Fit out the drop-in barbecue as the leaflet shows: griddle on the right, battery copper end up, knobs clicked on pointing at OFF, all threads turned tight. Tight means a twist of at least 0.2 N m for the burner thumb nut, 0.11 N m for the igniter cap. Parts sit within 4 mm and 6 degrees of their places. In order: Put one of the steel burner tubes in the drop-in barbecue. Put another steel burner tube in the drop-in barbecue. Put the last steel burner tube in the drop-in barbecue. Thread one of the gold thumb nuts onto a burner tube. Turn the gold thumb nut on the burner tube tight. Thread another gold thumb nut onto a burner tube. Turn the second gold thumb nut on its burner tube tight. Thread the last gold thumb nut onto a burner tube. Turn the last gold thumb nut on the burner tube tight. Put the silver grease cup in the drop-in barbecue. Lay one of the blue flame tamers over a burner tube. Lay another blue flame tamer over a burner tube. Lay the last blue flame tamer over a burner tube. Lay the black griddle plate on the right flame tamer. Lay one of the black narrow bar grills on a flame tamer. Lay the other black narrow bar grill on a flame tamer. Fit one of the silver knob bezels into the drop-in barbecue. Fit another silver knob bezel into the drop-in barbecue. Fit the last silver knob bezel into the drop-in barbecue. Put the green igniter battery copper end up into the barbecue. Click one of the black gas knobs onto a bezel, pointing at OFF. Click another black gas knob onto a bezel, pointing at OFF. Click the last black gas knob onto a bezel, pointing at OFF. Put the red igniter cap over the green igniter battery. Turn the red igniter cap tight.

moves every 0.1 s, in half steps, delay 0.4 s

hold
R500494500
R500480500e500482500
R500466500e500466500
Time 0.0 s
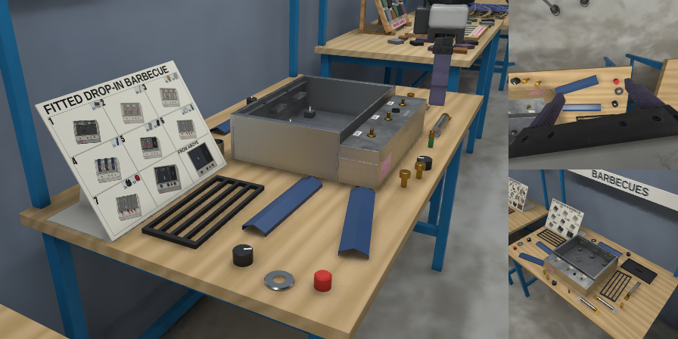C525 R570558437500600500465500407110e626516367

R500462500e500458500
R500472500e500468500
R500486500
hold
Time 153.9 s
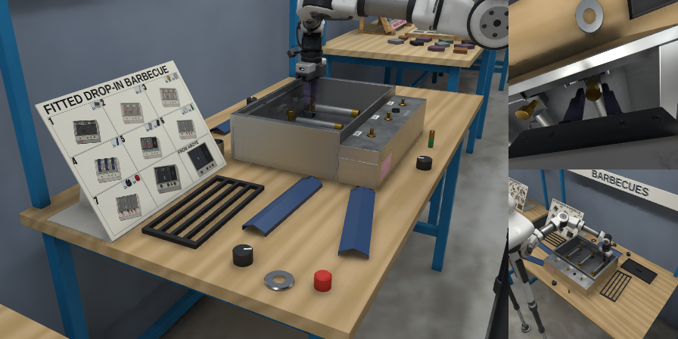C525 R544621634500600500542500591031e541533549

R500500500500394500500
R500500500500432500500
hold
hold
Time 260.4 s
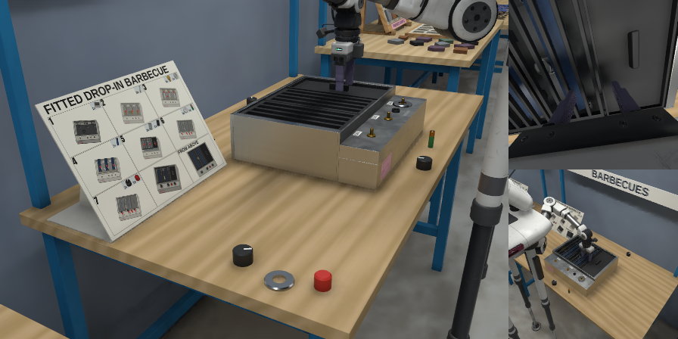C525 R557601599500600500551500586066e523516518

R384502505500500502503
R384504505
R384508503
R384514501
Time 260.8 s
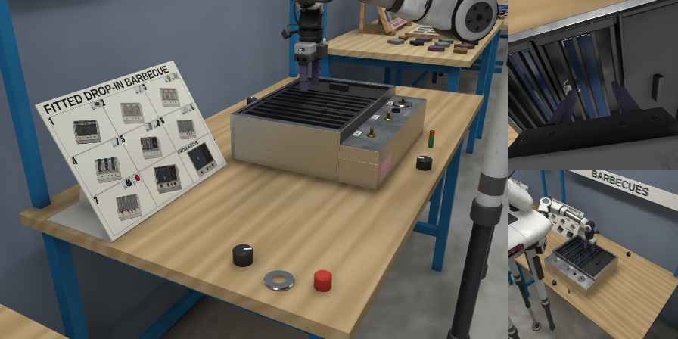C525 R533601600500600500551500586066e523519512

R386524499
R390534497
R392542495
R394548493
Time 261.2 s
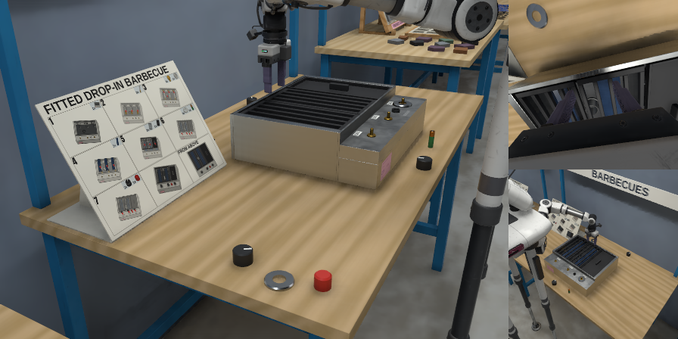C525 R508602600500600500551500586069e522524513

R396550493
R398552493
R412552494
R438550496
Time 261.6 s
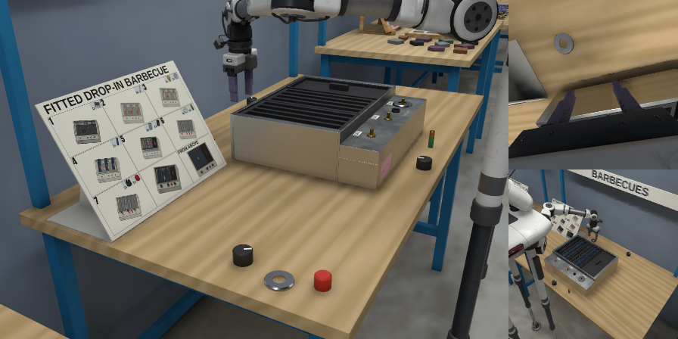C525 R485609599500600500551500586069e520532519

R466538499
R488518502500500500500
R498504502
hold
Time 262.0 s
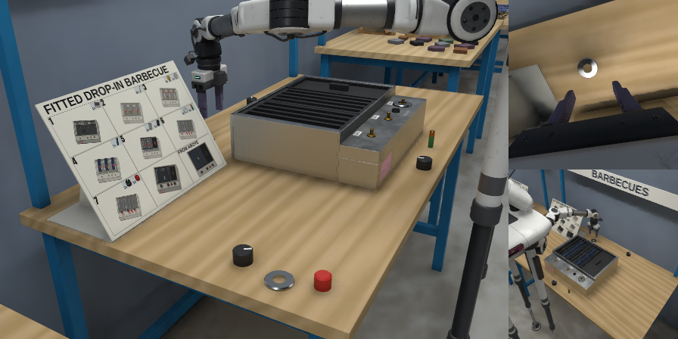C525 R465619597500600500551500586069e520542529

hold
hold
R502520504
R502542506500500502500
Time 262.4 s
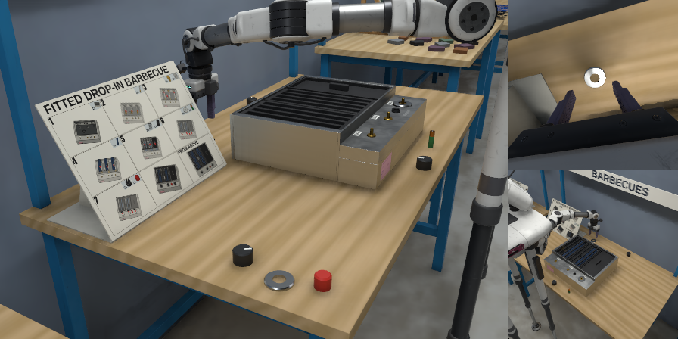C525 R462623597500600500551499586069e520544530

R504562506
R502566504
R504556504
R502538502
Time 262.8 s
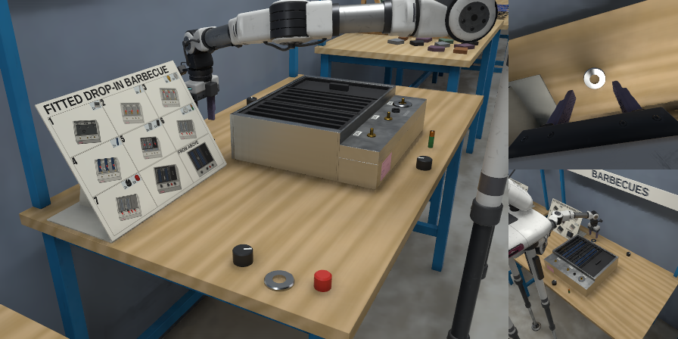C525 R462627598500600500551500586069e520547531

R500518500
hold
hold
R498508498498500500460
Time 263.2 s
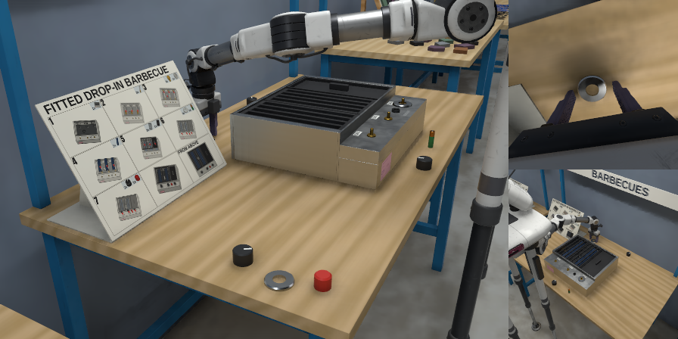C525 R463638599500600501551500586069e521553534

R498508498498500500460
R498508498500500500460
hold
R502508502498498500460
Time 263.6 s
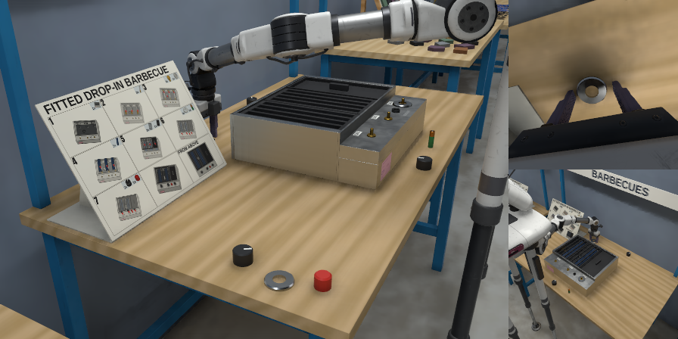C525 R463638599500600500551500586069e521553534

R502508502498498500490
R502508502500500500490
R502508500500500500490
hold
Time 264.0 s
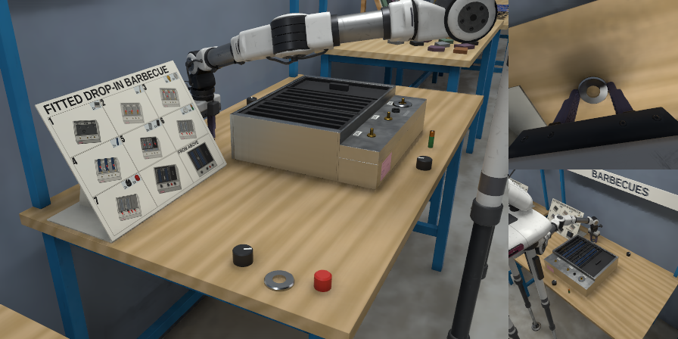C525 R463638598500600500550500586052e521553534

hold
R502508502
hold
hold
R502478502
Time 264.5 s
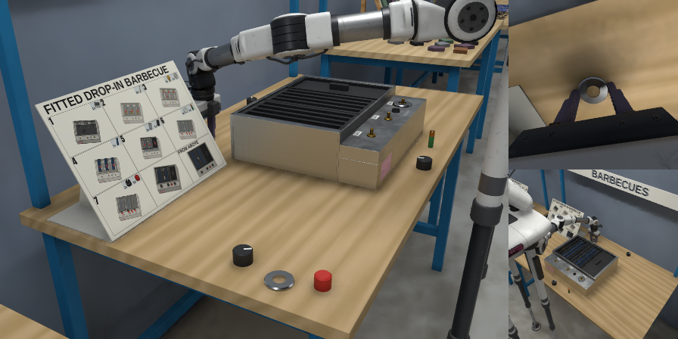C525 R463638598500600500550500586052e521553534

R502444502
R498408500
R500390500
R500384500
R500388500
R502402500
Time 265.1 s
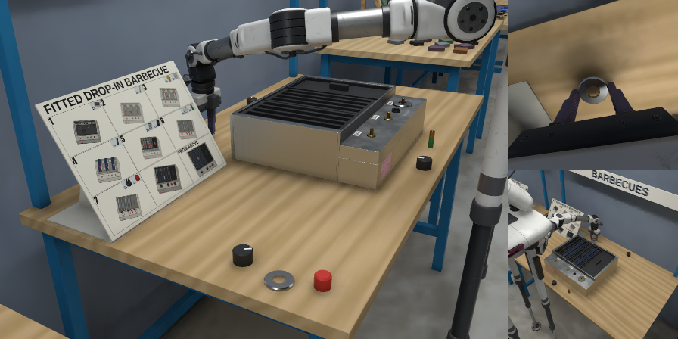C525 R463628599499600500550500586052e520547532

R502422500
R500456500
hold
hold
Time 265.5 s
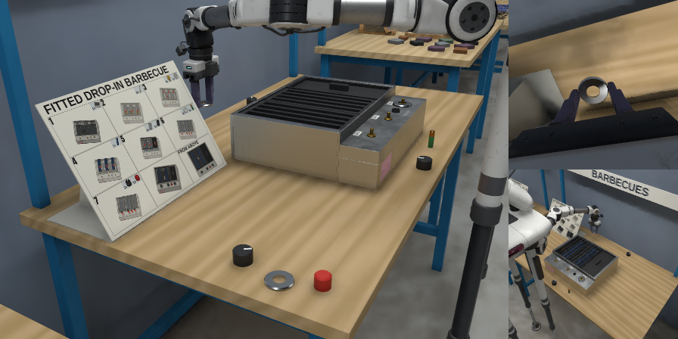C525 R463605599499600500550500586052e520535529

hold
hold
B493501500
B481504500
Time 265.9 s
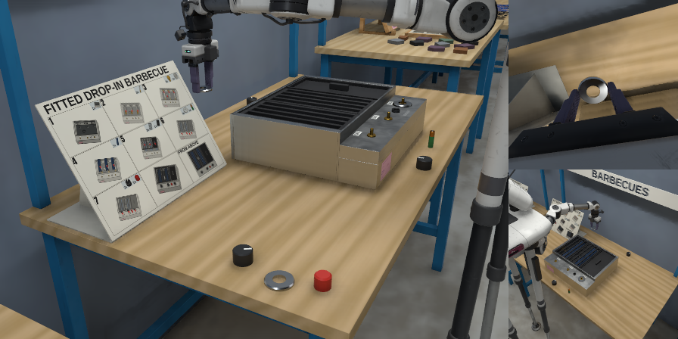C525 R463599599500600500550500586052e520532529

B467508500
B456511501
B446513501
B440515501
B438516501
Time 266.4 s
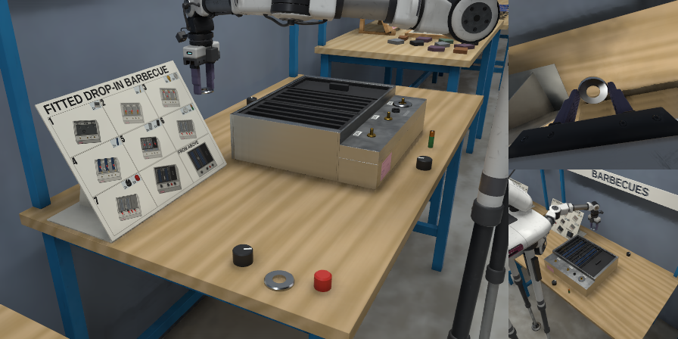C525 R466600596500600500550500586052e526532524

B439515501
B444514501
B451512500
B461509500
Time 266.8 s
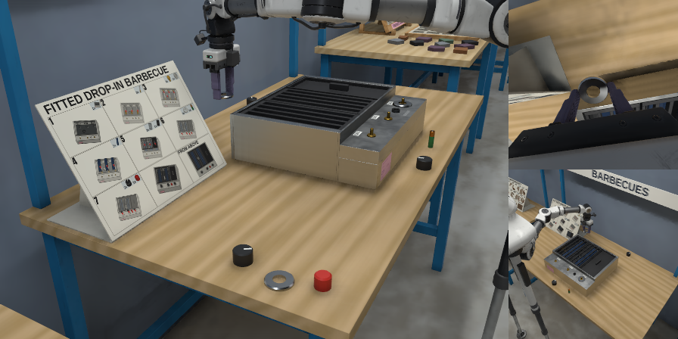C525 R484600579500600500550500587052e544532507

B473506500
B487503500
hold
hold
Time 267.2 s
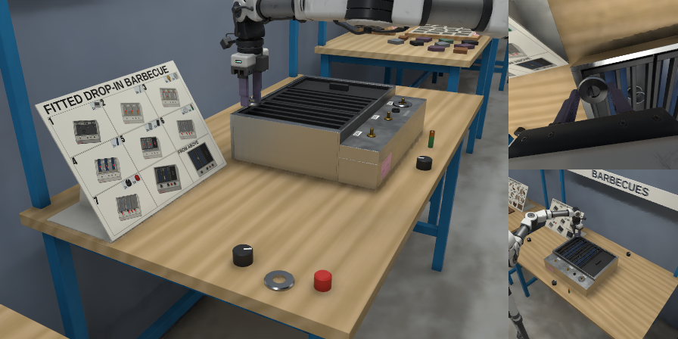C525 R501599562499600500550500587052e560532492

hold
hold
hold
hold
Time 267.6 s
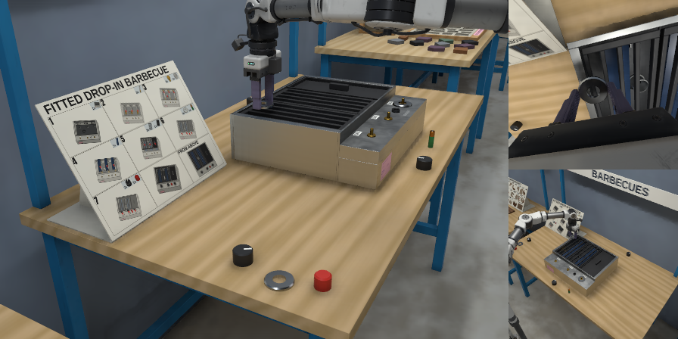C525 R505600559499600500550500587052e562532489

R524496493
R550490483
R577484472
R595484469
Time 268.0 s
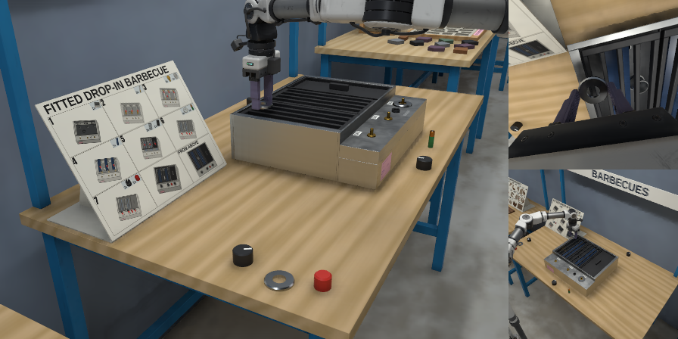C525 R504600559500600500550500587052e562532489

R605484467
R607486465
R607492463
R607500463
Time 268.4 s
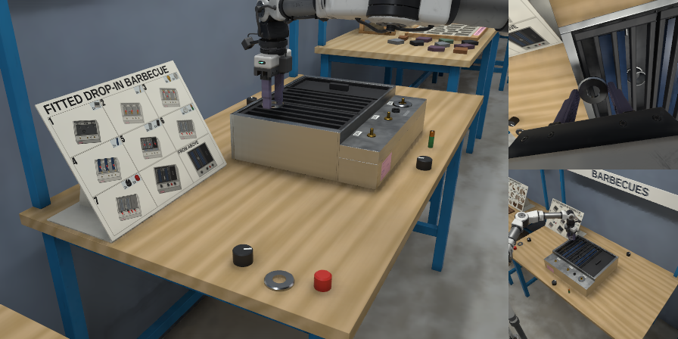C525 R517598555499600500550501587052e563526476

R607510465
R605518467
R605522467502502498500
R599526467
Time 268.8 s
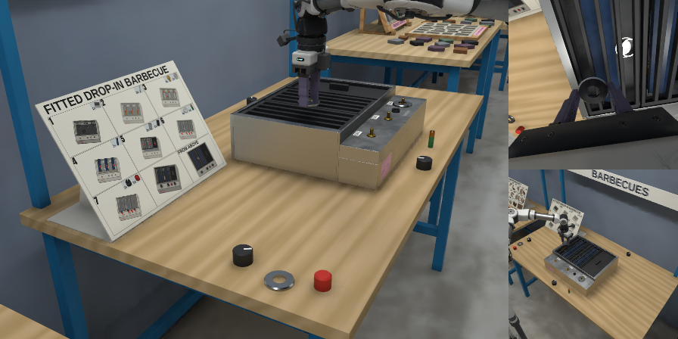C525 R539596547499600500550501587052e568519462

R575530474
R548534485
R522524493
hold
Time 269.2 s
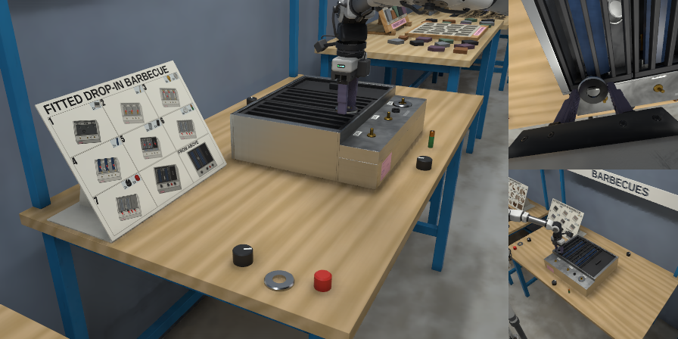C525 R561600540499600500551500586052e572516452

hold
hold
hold
hold
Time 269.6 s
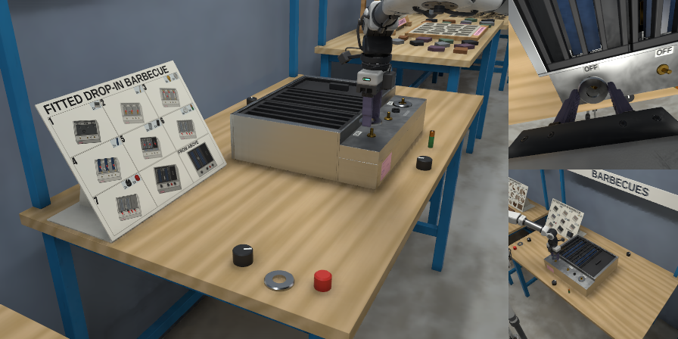C525 R570605537500600500551500586052e572518451

hold
R504512502
R506524502498500502500
R506532502
R502534500
R500528500
R500520500
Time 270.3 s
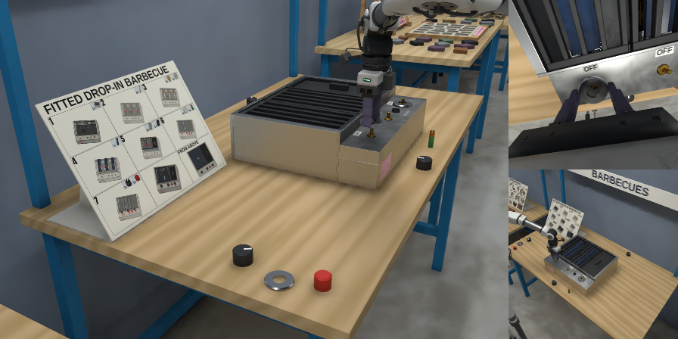C525 R570607537500600500551500586052e571519452

R500510500
R500504500
hold
hold
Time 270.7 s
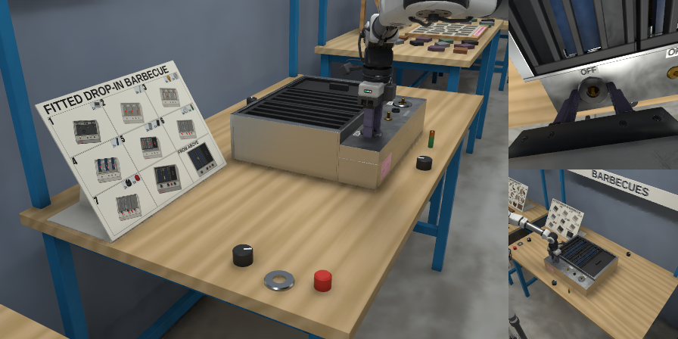C525 R571613537499600499551501586052e570521454

R500502500500500500511
hold
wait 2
R500488502
R500466502
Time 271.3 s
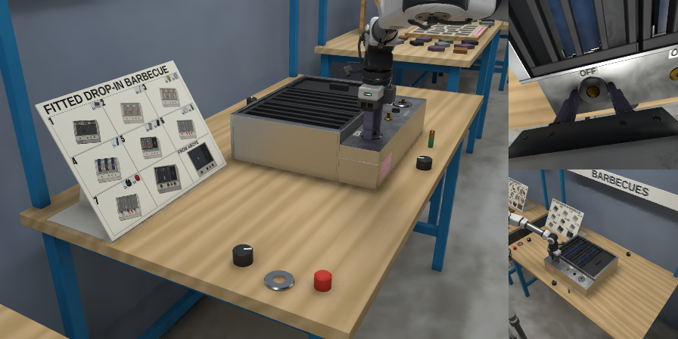C525 R571614537499600500551501586052e570522453

R494446488
R481436464
R466448439
R454472419
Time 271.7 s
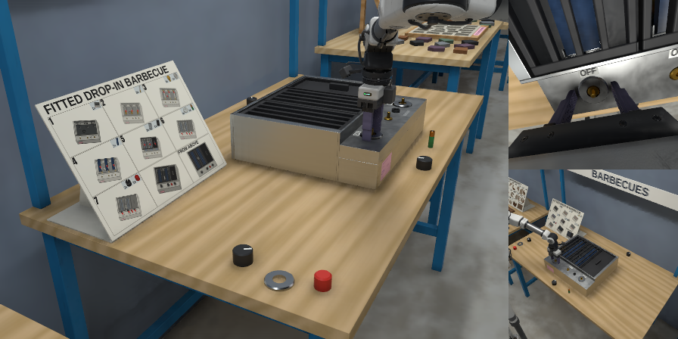C525 R571612538499600500551501586063e570520453

R445494407
R443502403
R445506403500500500503e546512433
R445508403e544516439
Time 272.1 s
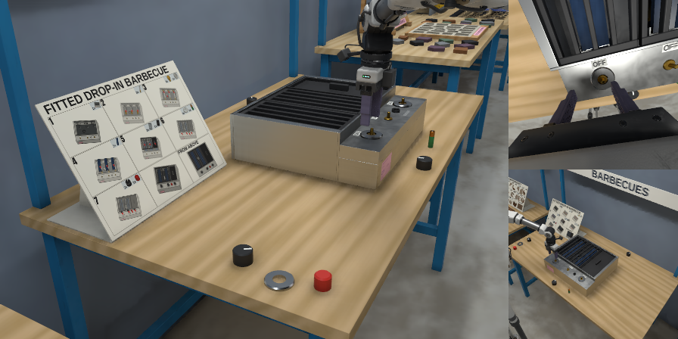C525 R566601529499600500551501586063e578514441

R445512403
R445516405
R447518405
R447522405
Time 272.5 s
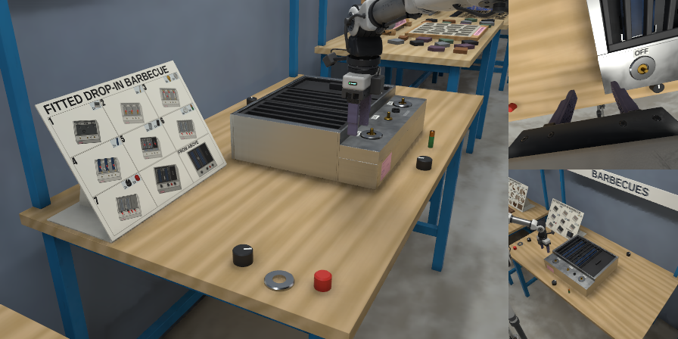C525 R554601508499600500551500586063e588516427

R447524405
R447524405
R445522405
R447524407
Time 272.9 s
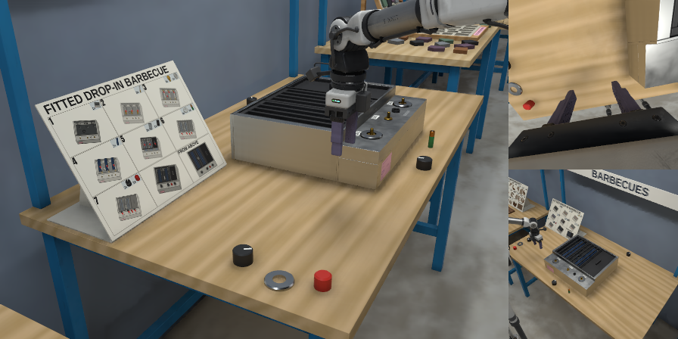C525 R543605488499600500551500586066e596520418

R447524407498500500503
R447524407
R447522405
R447524405
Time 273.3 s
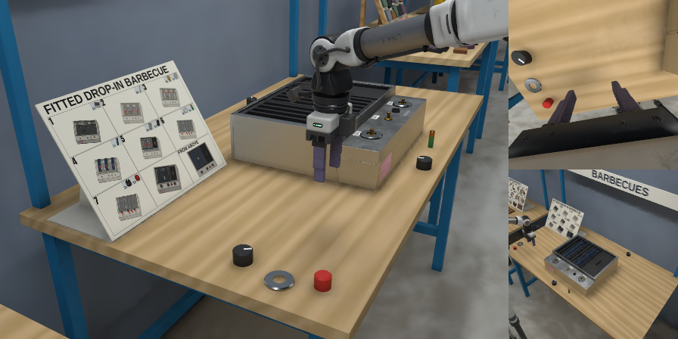C525 R532609468500600500551500586066e600524414

R447524407
R447524407
R456526419
R469532445
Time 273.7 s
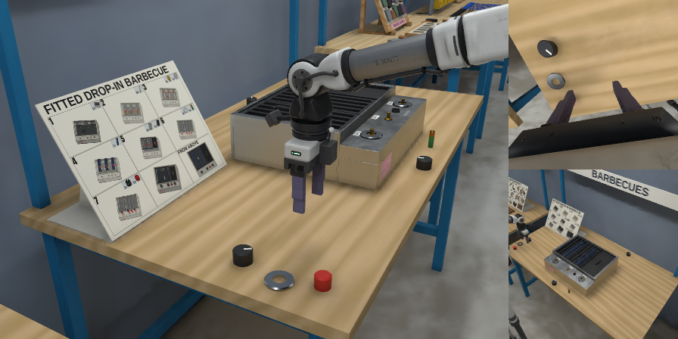C525 R521614449500600500551500586069e599530413

R481526472
R492514490
hold
hold
